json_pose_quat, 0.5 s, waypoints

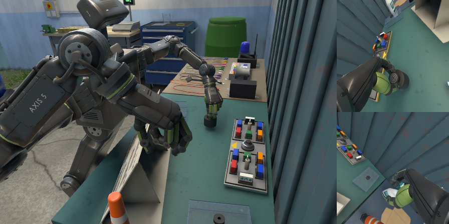R 404 -417 383, 0 0 -100, 96 26 0, 35, tips 15 22 124, 24 72 125, 7 72 125, -10 40 66, -22 39 60. L 397 272 78, 0 0 -100, -49 87 0, 29, tips 16 -26 124, 24 -68 125, 6 -70 125, -10 -43 56, -22 -41 51. Base. Camera 543 -759 660, -30 83 -48, 95 31 -5
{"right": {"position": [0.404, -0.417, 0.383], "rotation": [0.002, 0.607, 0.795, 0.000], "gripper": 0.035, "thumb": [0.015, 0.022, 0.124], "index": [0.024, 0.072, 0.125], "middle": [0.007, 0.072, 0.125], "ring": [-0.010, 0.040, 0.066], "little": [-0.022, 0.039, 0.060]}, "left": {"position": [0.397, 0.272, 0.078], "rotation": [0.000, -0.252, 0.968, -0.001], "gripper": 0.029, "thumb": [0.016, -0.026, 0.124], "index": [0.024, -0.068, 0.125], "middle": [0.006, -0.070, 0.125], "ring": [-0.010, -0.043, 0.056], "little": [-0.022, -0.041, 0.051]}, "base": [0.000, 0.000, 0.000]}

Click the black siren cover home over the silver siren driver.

{"right": {"position": [0.405, -0.417, 0.383], "rotation": [0.003, 0.607, 0.795, 0.001], "gripper": 0.036, "thumb": [0.015, 0.021, 0.124], "index": [0.024, 0.071, 0.125], "ring": [-0.010, 0.041, 0.066], "little": [-0.021, 0.039, 0.060]}, "left": {"position": [0.475, 0.209, 0.124], "gripper": 0.014, "thumb": [0.018, -0.050, 0.117], "index": [0.022, -0.058, 0.123], "middle": [0.005, -0.056, 0.120]}}
